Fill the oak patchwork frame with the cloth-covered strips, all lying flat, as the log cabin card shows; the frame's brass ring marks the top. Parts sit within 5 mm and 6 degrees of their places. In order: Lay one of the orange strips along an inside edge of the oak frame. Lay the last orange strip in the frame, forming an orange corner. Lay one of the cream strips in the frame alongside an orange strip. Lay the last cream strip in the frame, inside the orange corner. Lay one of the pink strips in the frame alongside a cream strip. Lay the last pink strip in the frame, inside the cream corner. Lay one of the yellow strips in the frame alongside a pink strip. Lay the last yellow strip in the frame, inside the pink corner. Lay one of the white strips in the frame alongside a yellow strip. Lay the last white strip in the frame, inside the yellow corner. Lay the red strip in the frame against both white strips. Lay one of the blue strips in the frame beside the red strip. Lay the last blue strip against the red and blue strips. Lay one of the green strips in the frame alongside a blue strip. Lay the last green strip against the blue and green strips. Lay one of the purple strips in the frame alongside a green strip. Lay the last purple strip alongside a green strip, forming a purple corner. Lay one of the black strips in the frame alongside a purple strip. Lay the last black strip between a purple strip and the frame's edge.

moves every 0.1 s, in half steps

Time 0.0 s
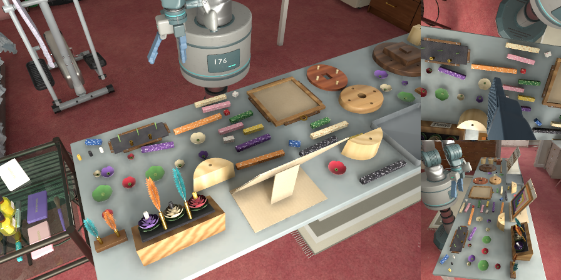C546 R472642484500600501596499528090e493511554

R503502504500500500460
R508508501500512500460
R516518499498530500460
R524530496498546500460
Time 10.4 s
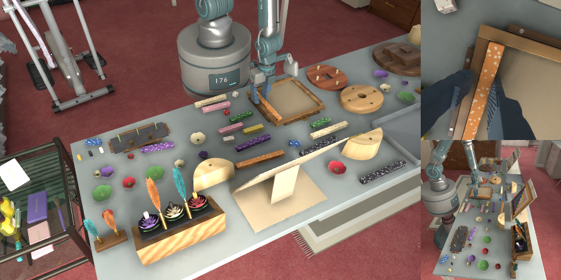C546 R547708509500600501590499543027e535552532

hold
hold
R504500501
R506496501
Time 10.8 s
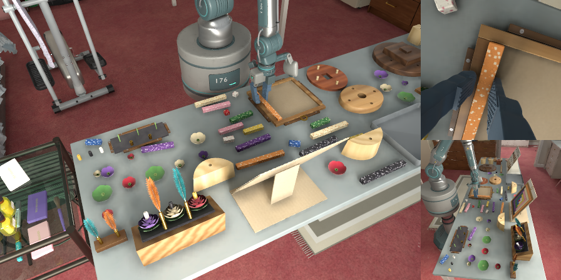C546 R547708509501600501590499543023e535552532

R506480501
R503464495498496502504
R494456469498482500500
R486456437498466500500
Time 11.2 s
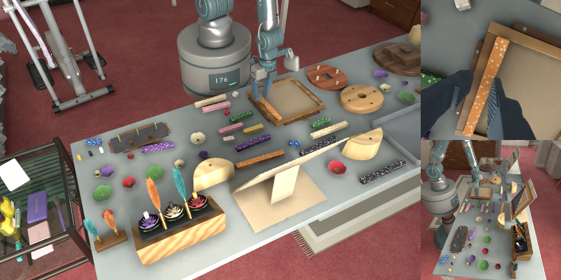C546 R547701504501600500586499550027e531548536

R478464413500454502500
R476474401500446502500
R475488395498442502500
R474496393498440502500
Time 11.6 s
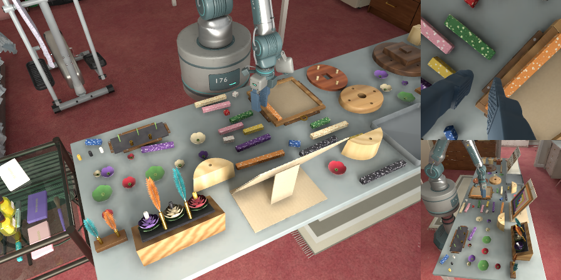C546 R542696483501600500561499580027e524548532

R474500393498440502500
R474500393498442502500
R474500393498442500500
R474502393498442500500
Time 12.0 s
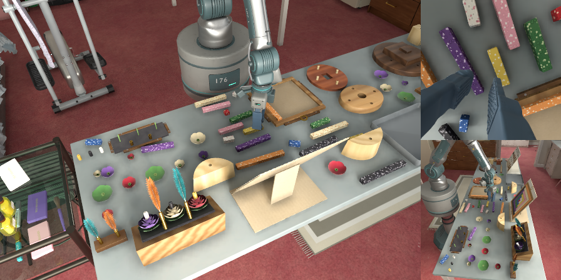C546 R537696460501600501522499598027e521555521

R472506393496442503500
R475508395496442503500
R478512404498446500500
R481514416498454500500
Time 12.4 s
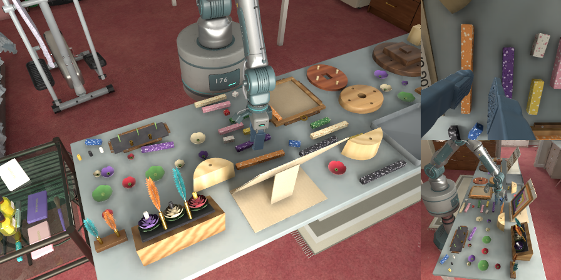C546 R532698438501600501482499598027e518564509

R485512440496466501500
R491506463496478501500
R497502486498490502500
hold
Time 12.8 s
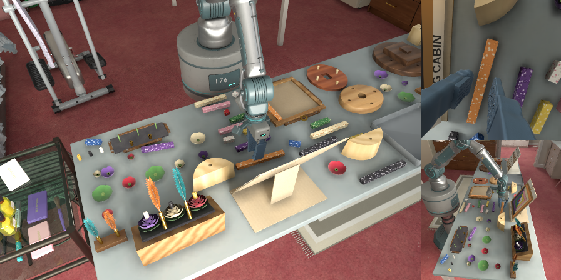C546 R530699431500600501468499595027e517570504

R502502502498500500500
hold
hold
hold
R501502504
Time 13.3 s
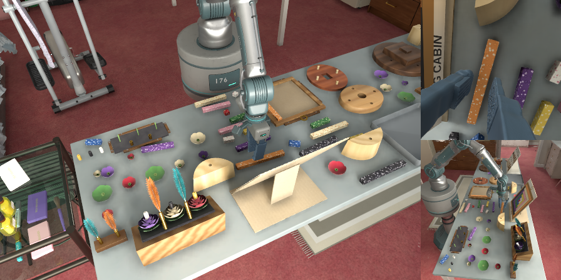C546 R530699431500600500468500595027e517570504

R498518502500498500500
R496534501500496500500
R498542500500496500500
R500536500
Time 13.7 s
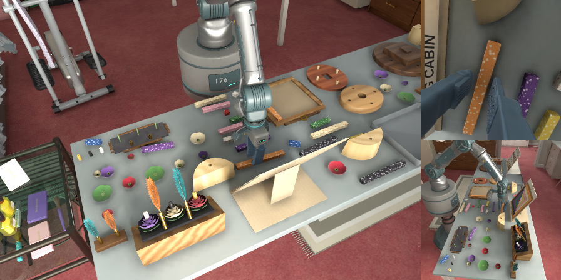C546 R529705430501600500466500594027e517573502

R501530504
R501522504
R501514504
R502506502
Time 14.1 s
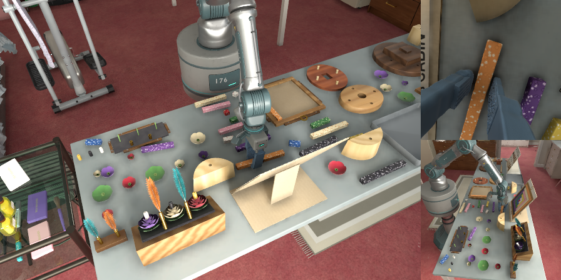C546 R529710430501600500466500594027e517576500

hold
R503500504500500502485
R501500504
hold
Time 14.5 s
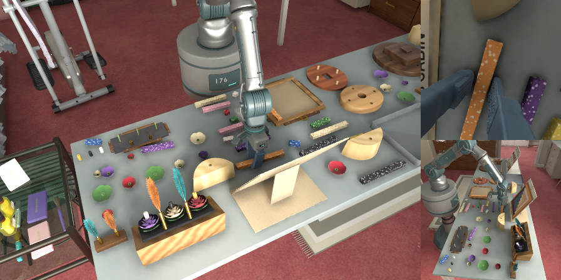C546 R529710430500600501466499594027e518576499

hold
hold
hold
R503494504
R508472513
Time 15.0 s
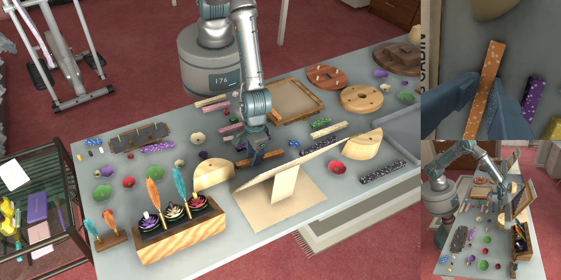C546 R529710430500600501466499594018e518576500

R519448525
R538438550498498500500
R556446571500496500500
R568462585500496500500
